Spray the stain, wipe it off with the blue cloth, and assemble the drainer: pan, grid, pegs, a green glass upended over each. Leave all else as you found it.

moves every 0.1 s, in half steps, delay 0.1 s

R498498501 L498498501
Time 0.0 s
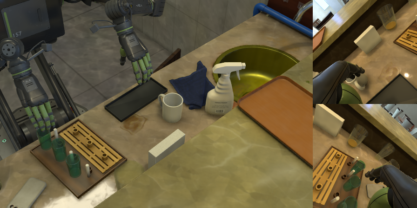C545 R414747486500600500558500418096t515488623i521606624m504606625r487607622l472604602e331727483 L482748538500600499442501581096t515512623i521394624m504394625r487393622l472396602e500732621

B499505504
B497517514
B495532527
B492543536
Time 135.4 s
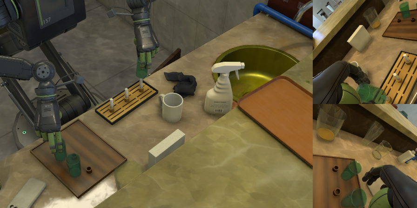C545 R425762473500600500513500401071t515504625i524590625m507590625r490540566l479539559e346700501 L491750554499600501469499595033t515478624i524431625m506430625r490457556l478458551e515720645

L498498501m500509497
Lt501481495
R498496501 L498498501
R497496500 L498498501
Lt501480495i499510498m500510497
L498498501
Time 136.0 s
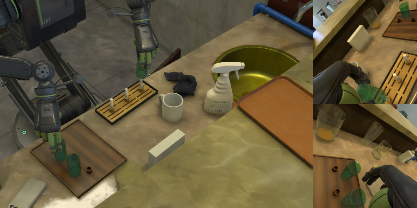C545 R425762473500600500513500401071t515504625i524590625m507590625r490540566l479539559e345700501 L491750553499600501469499595033t516478624i524431625m506430625r490457556l478458551e515720644

hold
Lt501479495
R500500503 L498500501499500498500
R501506502 L498506501497500497500
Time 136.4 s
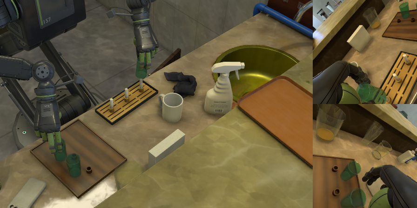C545 R425762473500600500513500401071t515504625i524590625m507590625r490540566l479539559e345700501 L491750553500600500469499595033t515478624i524431626m506430626r490457556l478458551e515720644

R503512503 L496516501498500494500
R501520504 L496532501498500494500
R500526503t500504500i500495500m500495500 L496548501498500494500
R500528503 L498560501499500496500
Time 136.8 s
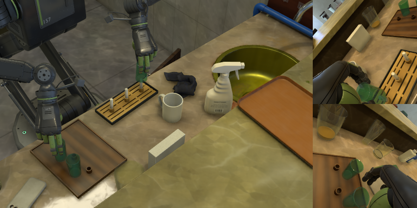C545 R425767473500600500513500401070t515504625i524589625m507589625r490540566l479539559e346702501 L490757553504600499469502595033t515478624i525431626m506430626r490457556l478458551e515723645

R500522503i500495500m500495500 L498560501
R500514503t500504500i500497500m500497500 L500552503
Ri500495500m500495500 L500538503
R498500501t500504500i500495500m500495500 L500526503
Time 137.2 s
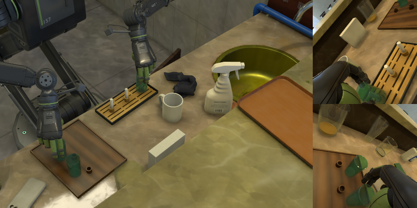C545 R426771473500600500513500401059t515509625i524583625m506583625r490540566l479539559e347703500 L490769553505600499469503595033t515478624i525431626m506430626r490457556l478458551e515730646

Rt500504500i500495500m500495500 L498516501
Rt500504500i500495500m500495500 L498508501
Rt500504500i500495500m500495500 L500508503
Rt500504500i500495500m500495500 L500508503
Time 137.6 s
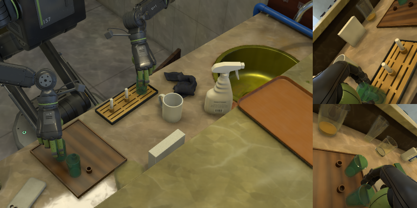C545 R425771473500600500513500401048t515513625i524576625m506576625r490540566l479539559e347703500 L490770553505600498469503595033t515478624i524431626m506430626r490457556l478458551e514731646

Rt500504500i500495500m500495500
Rt500505500i500495500m500495500
Rt500505500i500495500m500495500
Rt500501500i500495500m500495500
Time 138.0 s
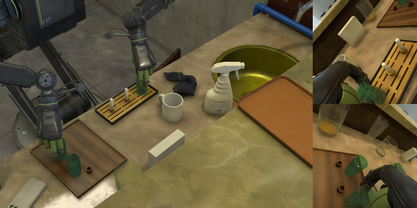C545 R425771473500600500513500401038t515517625i524570626m506571626r490540566l479539559e347703500 L490770553505600498469503595033t515478624i525431626m506430625r490457556l478458551e514731646

Rt500503499i499499499m500499499
Rt501511498i499496499m500496498r500500498l500500499
Rt501520496i499494498m500493497r500500497l500500497
Rt502522495i499490498m499490497l501500497 L500498503500500500500
Rr500500497
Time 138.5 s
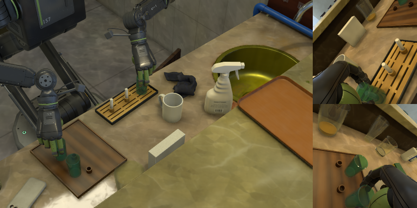C545 R425771473500600500513500401036t515519624i524570625m507570625r490540564l478539557e347703500 L490770553505600498469503595033t515478624i525431626m506430626r490457556l478458551e514731646

Ri499489498m500489497r500500497l501501498
R500496503t501520496l500500498
Rr500500497l500500498
Rl500500498 L500498503
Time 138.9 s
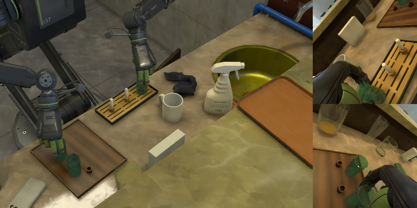C545 R426771473500600500513500401035t515519624i524569626m507570625r490540561l479540555e347703500 L490770553505600498469503595033t515478624i525431626m506430626r490457556l478458551e514731646

Rr500501497l500501498
Li498511498m500511496
hold
R500494503r500501498l500501498 L498500501t501487498i499506499m500507498
R498488501 L498506501t500498500i500501500m500501500
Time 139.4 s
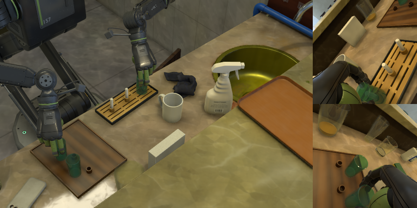C545 R426771473500600500513500401036t515519624i524569626m507570625r490541558l478541552e347703500 L490770553505600498469503595033t515478624i524431626m507430626r490457556l478458551e514731646

R500478500 L497508503t500501500i500498500m500498500
R500464500r500502499 L498506504t500503500i500496500m500496500
R501448502 L500504503t500507500i500490500m500492500r500501501l500501501
R501432502 L500500503t501512500i500485499m500487500r500500503
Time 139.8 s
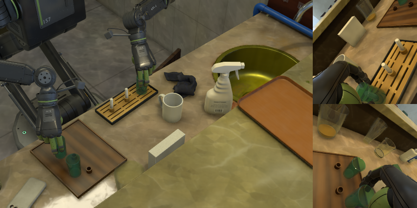C545 R425765473500600500513500401036t515519624i524569626m507570625r490542556l478542551e346701501 L490771553505600498469503595038t515481624i524428626m507427626r490457556l478458551e514731646

R500420503 L498490501500500500500t500508500i499490499m500491500r500501505l501502505
R500410503 L498478501t500504500r500503505l501501504
R500414503503502497500 L498466501i499501500m500500499r500502506l501502504
R502428506506502492500 L500452500t500499500i500501500m500501500r500500503l500500504
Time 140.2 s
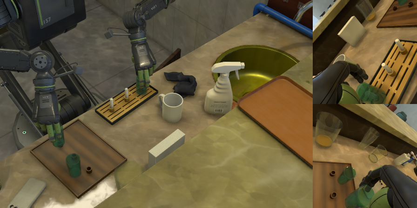C545 R426748473501600500513500401036t515519624i524569626m507570625r490543556l478542551e344696503 L490768553505600498469503595058t515490625i524417625m507417626r490459561l479460555e515729645

R505448506509504486500 L499444496500498506500t500503500i500497500m500497500r500500503l500500504
R507468508514508480500e486494505 L495446488499496514500r500500502
R508482509519508476500 L491456478500494521500
R506488510520508474500 L489466467500490527500
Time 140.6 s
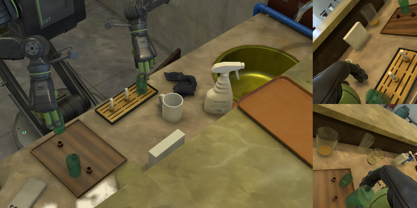C545 R427738474513599509509508401036t515519624i524569626m507570625r490543556l478542551e341694504 L489757551498600498467501594063t515492625i524414625m507414625r490459565l478461559e515725642

R506490510519508473500 L487472461499488533500
R508490512517510474500 L486474459498488537500
R508490512517510474500t503521495i498490497 L487476461498490537500
R509488513519508473500 L485476462499490535500
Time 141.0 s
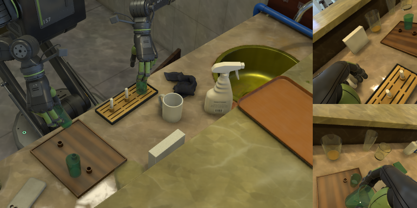C545 R430736477533592521505521402036t515519624i524569626m507570625r490543556l478542551e336698504 L485751542473596497460492591064t515492625i524414625m507414625r490459565l478461560e513726635

R508490512520508474500 L485476462499488535500
R508490512520508474500 L486476459498488537500
R509490513519508473500 L487478461498488537500
R509490513519508473500 L485478462499488535500e489504472
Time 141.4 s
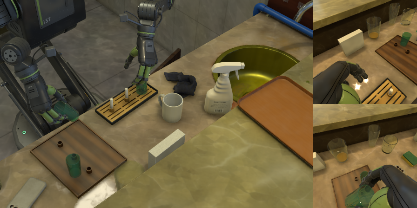C545 R433734479552579531505534406036t516519624i524569625m507570625r490543556l478542551e331702505 L481746532448585493456481588064t515492625i524414625m507414625r490459565l478461560e511728628

R509492513519510473500 L485476462499488535500
R509492513519510473500 L485476462499488535500
R509492513520508474500 L484480464498488537500
R509492513520508474500 L484478461498488537500
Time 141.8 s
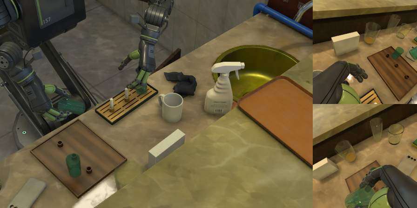C545 R435732482569562537507546412036t516519624i524569625m507570625r490543556l478542551e326706506 L477741523427568487456468584064t515492625i524414625m507414625r490459565l478461560e508730622

R510492515519508473500 L484478461499488535500
R510492515517508474500 L483478462499488535500
R510492515519510473500 L484478464498488537500
R510492515519510473500t501521496 L484480464498488537500
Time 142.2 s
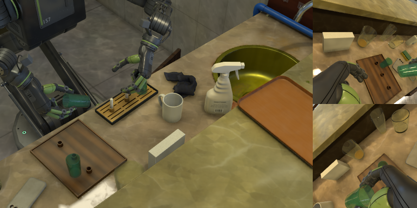C545 R438730484582541540512557419036t516519624i524569625m507570625r490543556l478542551e322709508 L473736514413545480459457580064t515492625i524414625m507414625r490459565l478461560e503733615

R510492515520508474500 L483480462499488535500
R512492516520508474500 L480478462499488535500
R510494515517508474500 L481478463499488535500
R509494516516508476500 L482482465498488534500
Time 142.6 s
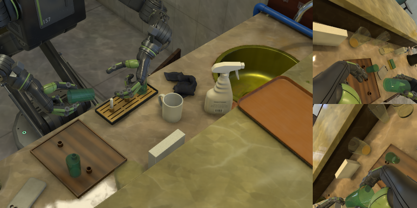C545 R441728487591517539519566427036t515519624i524569625m507570625r490543556l478542551e319712509 L468731505406520472465447577064t515492625i524414625m507414625r490459565l478461560e499736609

R508494512514506480500 L485482471498490528500
R506494510511504485500 L490486480500494521500
R505496509506504492500 L492490488499496514500
R502498506503502497500
